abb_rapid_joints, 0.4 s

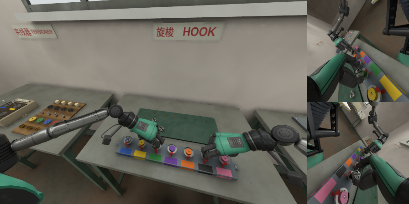R joints 32 69 -42 116 113 -59 -84, 378 -156 83, 18 27 -95, -24 94 22, 23, tips 15 28 124, 24 65 125, 7 66 125, -10 42 56, -22 41 51. L joints 43 60 -54 118 103 -54 -70, 380 79 84, 18 -27 -95, 24 94 -23, 23, tips 15 -27 124, 24 -65 126, 6 -66 125, -11 -43 56, -22 -42 51. Torso joints 278. Base. Camera 127 19 524, 76 18 -62, 21 -98 -2
T_ROB_R: MoveAbsJ [31.7,69.2,-41.6,116.2,113.5,-58.5,-83.9], vmax, fine, tool0;
T_ROB_R: g_MoveTo 22.9;
T_ROB_R: Set_thumb [15.0,27.7,124.0];
T_ROB_R: Set_index [23.8,65.1,125.3];
T_ROB_R: Set_middle [6.6,66.1,124.9];
T_ROB_R: Set_ring [-10.2,42.0,56.1];
T_ROB_R: Set_little [-21.7,41.4,51.3];
T_ROB_L: MoveAbsJ [43.2,59.9,-54.4,117.9,102.8,-53.6,-70.3], vmax, fine, tool0;
T_ROB_L: g_MoveTo 23.2;
T_ROB_L: Set_thumb [14.8,-27.0,124.5];
T_ROB_L: Set_index [23.8,-64.7,125.8];
T_ROB_L: Set_middle [6.1,-65.6,125.3];
T_ROB_L: Set_ring [-10.5,-42.6,56.0];
T_ROB_L: Set_little [-22.2,-41.7,50.7];
Set_torso [278.0];
Set_base [0.0,0.0,0.0];

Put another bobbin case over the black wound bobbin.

T_ROB_R: MoveAbsJ [31.2,68.1,-42.0,114.8,113.3,-58.3,-85.0], vmax, fine, tool0;
T_ROB_R: g_MoveTo 7.9;
T_ROB_R: Set_thumb [16.2,39.6,120.8];
T_ROB_R: Set_index [22.9,59.0,123.3];
T_ROB_R: Set_middle [6.4,58.8,122.4];
T_ROB_R: Set_ring [-10.4,42.2,55.7];
T_ROB_R: Set_little [-21.0,40.6,52.1];
T_ROB_L: MoveAbsJ [42.8,59.2,-54.9,117.2,102.2,-53.2,-70.8], vmax, fine, tool0;
T_ROB_L: g_MoveTo 7.9;
T_ROB_L: Set_thumb [15.0,-37.4,122.2];
T_ROB_L: Set_index [22.8,-59.6,124.4];
T_ROB_L: Set_middle [6.1,-60.6,123.4];
T_ROB_L: Set_ring [-10.7,-42.8,55.8];
T_ROB_L: Set_little [-21.9,-41.6,50.4];
Set_base [0.0,-0.1,0.0];
